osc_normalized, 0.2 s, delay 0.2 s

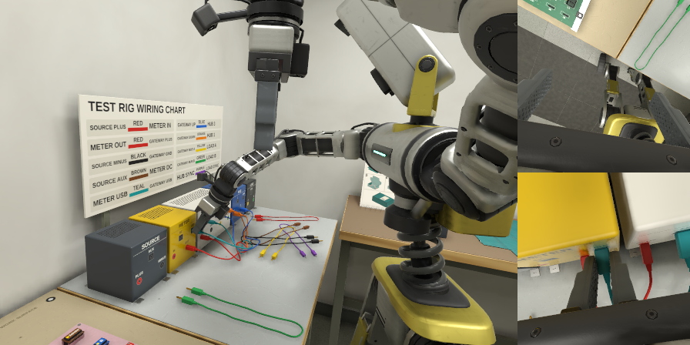R 544 -198 98, 49 -14 -86, -27 -96 0, 15. L 344 242 423, 0 0 -100, 0 -100 0, 110. Base. Camera 329 635 453, 5 -98 -20, -100 -7 6

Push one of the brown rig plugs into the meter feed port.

[-0.033, -0.008, 0.086, 0.000, 0.000, 0.000, 0.46, 0.000, 0.000, 0.000, 0.000, 0.000, 0.000, -1.00, 0.000, 0.000, 0.000]
